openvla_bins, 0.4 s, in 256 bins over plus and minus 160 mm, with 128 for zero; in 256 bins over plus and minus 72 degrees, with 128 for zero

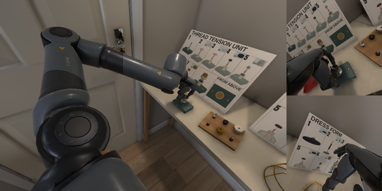R 513 76 278, 0 74 68, 98 -15 16, 96, tips 17 -13 122, 29 106 123, 6 107 125, -18 107 121. L 200 7 602, -1 75 66, -77 42 -48, 13, tips 17 -26 108, 26 -67 109, 6 -44 68, -13 -41 60. Camera 471, 0 -74 -67

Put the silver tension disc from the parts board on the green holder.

128 128 128 128 128 128 255 128 128 128 128 128 128 128 128 128 128 128 128 128 133 133 127 129 127 0 128 128 128 128 128 128 128 128 128 128 128 128
